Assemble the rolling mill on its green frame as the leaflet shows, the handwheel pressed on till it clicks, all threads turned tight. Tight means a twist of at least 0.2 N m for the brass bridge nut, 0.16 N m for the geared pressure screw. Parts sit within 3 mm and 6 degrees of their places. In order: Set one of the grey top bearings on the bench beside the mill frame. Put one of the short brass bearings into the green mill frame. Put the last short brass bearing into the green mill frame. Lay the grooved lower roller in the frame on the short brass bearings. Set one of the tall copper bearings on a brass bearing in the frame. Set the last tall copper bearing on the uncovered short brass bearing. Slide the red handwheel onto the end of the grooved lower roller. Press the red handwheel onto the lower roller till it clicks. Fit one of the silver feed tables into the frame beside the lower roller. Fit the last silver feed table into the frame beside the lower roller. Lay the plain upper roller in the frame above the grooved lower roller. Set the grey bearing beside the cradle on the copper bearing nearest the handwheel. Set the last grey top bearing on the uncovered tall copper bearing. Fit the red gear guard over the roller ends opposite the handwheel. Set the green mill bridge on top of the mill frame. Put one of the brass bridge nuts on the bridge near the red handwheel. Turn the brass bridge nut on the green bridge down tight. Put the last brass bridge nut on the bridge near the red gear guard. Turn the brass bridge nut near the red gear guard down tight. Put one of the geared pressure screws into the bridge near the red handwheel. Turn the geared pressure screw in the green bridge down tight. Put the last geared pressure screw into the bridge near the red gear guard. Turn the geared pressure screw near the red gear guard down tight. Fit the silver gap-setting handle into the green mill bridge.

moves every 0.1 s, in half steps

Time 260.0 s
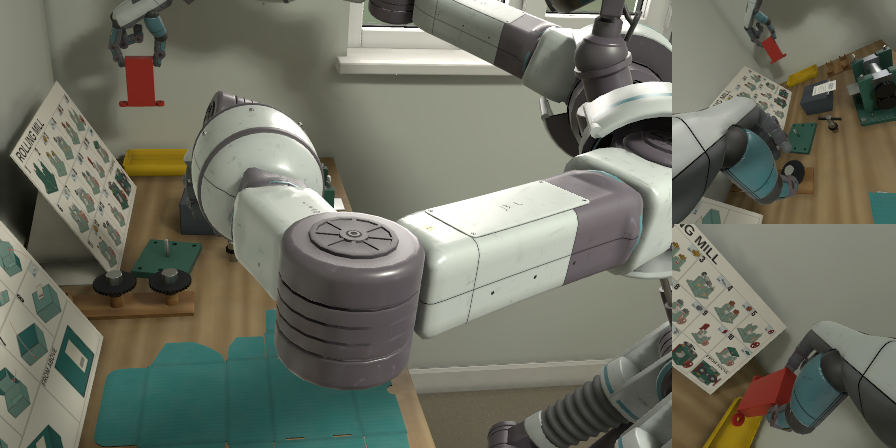C527 R390606650494597525403500477034t522521653i522594655m508556578e531558631 L454630512493599512555514418036t521470654i533414654m509414655e504576374

B486483507
B481476510
B477471512
B474468513
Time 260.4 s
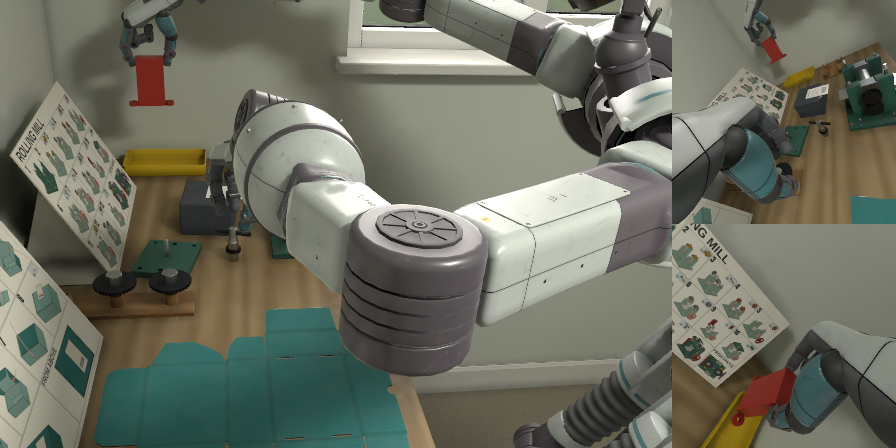C527 R397606652493597525403500474034t522521653i522594655m508556578e536558636 L464629516492599512558514419036t521470654i533414654m509414655e517576379

B473467513
B473467513
B475469513
B478473512
